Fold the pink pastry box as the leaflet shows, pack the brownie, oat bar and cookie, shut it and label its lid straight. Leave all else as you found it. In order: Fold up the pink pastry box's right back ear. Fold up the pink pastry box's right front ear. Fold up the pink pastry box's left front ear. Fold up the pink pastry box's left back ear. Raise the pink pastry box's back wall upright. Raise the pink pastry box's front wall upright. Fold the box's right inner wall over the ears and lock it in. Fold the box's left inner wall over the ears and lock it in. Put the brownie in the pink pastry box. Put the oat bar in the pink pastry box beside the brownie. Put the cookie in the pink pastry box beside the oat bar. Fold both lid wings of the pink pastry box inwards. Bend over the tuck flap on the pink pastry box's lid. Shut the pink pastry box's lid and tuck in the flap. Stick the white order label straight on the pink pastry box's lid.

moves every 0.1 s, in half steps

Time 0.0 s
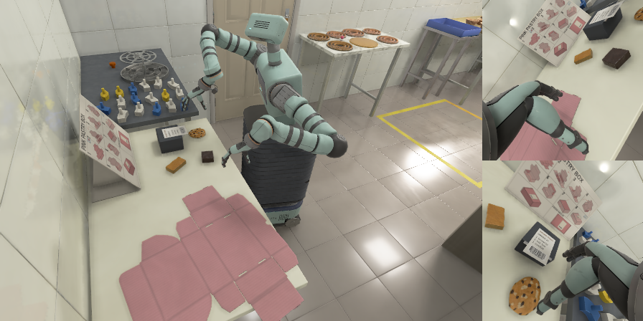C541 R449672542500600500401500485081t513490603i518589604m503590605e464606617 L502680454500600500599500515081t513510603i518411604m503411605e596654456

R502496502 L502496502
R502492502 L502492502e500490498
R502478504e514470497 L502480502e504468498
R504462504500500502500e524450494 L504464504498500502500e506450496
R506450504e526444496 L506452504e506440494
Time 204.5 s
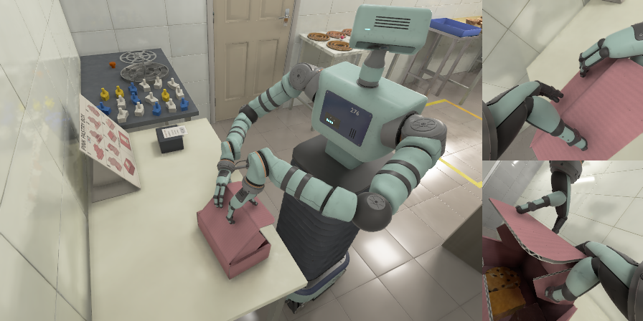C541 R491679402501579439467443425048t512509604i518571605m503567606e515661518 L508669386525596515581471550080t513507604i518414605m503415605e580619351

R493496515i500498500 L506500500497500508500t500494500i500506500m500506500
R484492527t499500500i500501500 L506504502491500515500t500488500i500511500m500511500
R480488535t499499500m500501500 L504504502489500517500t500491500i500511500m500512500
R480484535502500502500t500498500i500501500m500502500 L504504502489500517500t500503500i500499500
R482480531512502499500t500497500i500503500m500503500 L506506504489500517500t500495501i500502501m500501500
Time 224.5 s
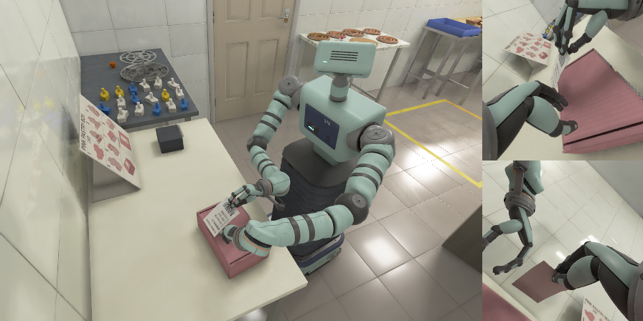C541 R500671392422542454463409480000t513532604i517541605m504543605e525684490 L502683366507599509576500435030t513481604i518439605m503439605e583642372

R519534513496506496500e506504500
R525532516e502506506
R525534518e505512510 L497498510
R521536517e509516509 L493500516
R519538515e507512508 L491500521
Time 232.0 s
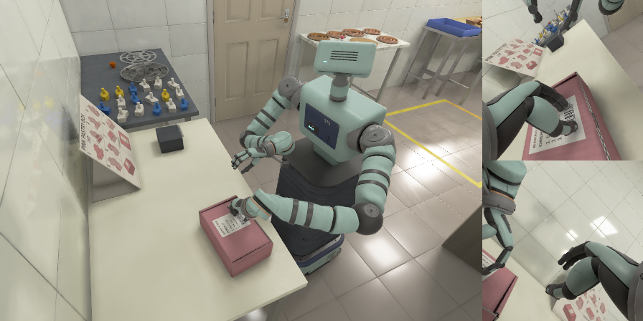C541 R505665430434566463441425470040t513513604i518566605m503565605e517692510 L507690397507599508577500436030t512482604i518439605m504440604e593647367

L508464495t500509500i500491500m500488501
L515432489t500510500i500491500m500486501
L534434468m500493500
R502496504 L551452446m500499500
L560460436m500502500
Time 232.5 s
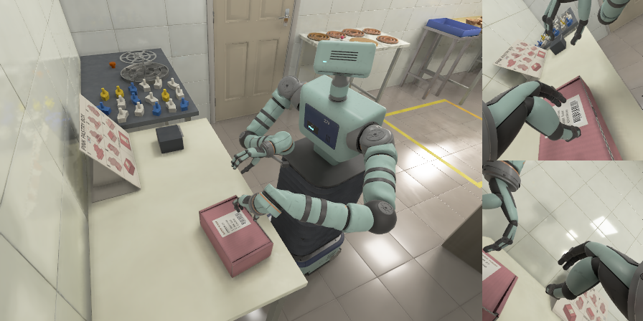C541 R505665430434566463441425470040t513513604i518566605m503565605e517692510 L514678390507599508577500436050t512492604i518430605m504428605e600641363

L562464432
L561466430
L558468436
L536480464
L511490489
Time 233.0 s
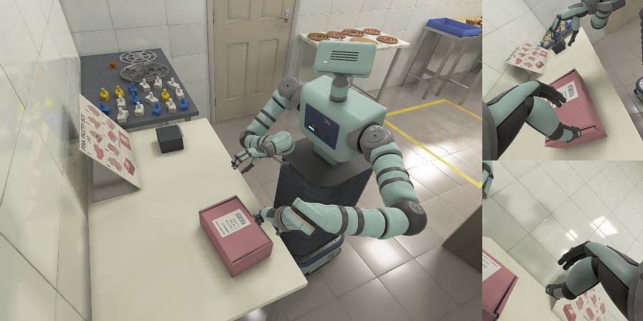C541 R505664430434566463441425470040t513513604i518566605m503565605e517692510 L529670373506599508577501436050t512492604i518430605m504429606e614636360

hold
hold
hold
hold
hold
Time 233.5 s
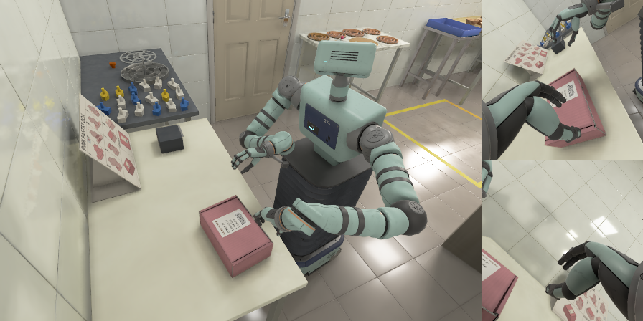C541 R505665430434566463441425470040t513513604i518566605m503565605e517692510 L528670373507599508577500436050t512492604i518430605m504429606e613636360

hold
hold
hold
hold
hold
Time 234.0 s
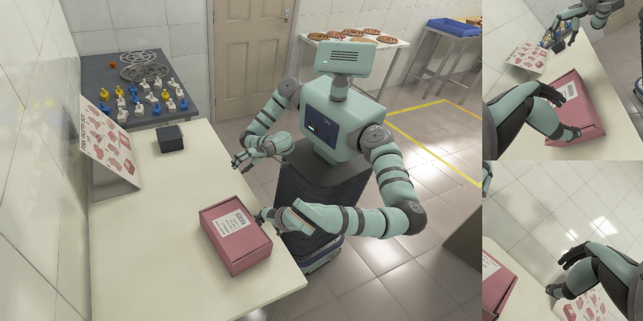C541 R505665430434566463441425470040t513513604i518566605m503565605e517692510 L528670373507599508577500436050t512492604i518430605m504429606e613636360

done
